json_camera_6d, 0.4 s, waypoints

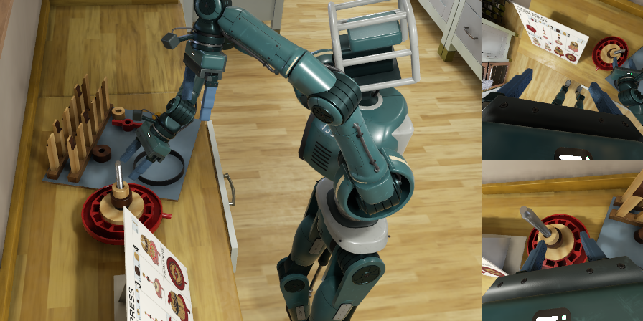R -300 16 1630, -68 70 22, -43 -62 65, 66. L -95 -118 1265, -19 90 38, -38 -43 82, 110. Base. Camera 2239, 7 -74 -67
{"right": {"position": [-0.300, 0.016, 1.630], "rotation": [-0.592, -0.349, -0.727, -0.433, -0.623, 0.652], "gripper": 0.066}, "left": {"position": [-0.095, -0.118, 1.265], "rotation": [-0.907, -0.014, -0.421, -0.375, -0.429, 0.822], "gripper": 0.110}, "base": [0.000, 0.000, 0.000]}

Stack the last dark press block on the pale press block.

{"right": {"position": [-0.370, -0.038, 1.763], "rotation": [-0.653, -0.448, -0.611, -0.211, -0.666, 0.715], "gripper": 0.075}, "left": {"position": [-0.095, -0.118, 1.266], "rotation": [-0.907, -0.014, -0.421, -0.375, -0.429, 0.822], "gripper": 0.110}, "base": [0.000, 0.000, 0.000]}
